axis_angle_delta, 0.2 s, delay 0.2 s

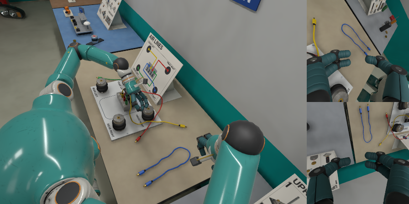R 466 -284 1141, 18 29 -94, 1 96 30, 30, tips 0 -24 130, 12 23 131, -12 23 131. L 423 113 980, 20 -75 -63, -61 -60 52, 30, tips 0 24 130, 12 -23 130, -12 -23 130. Base. Camera 162 -477 1668, 33 63 -70, 91 -41 6

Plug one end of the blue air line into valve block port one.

right position: 0.0 0.0 0.0; rotation: 0.91 -0.35 0.21 0.1; gripper: 3.0; thumb: 0.0 0.0 0.0; index: 0.0 0.0 0.0; middle: 0.0 0.0 0.0
left position: -1.4 -6.1 -1.4; rotation: 0.71 0.55 0.44 16.1; gripper: 3.0; thumb: 0.0 0.0 0.0; index: 0.0 -0.1 0.0; middle: 0.0 0.0 0.0
base: 0.0 0.0 0.0
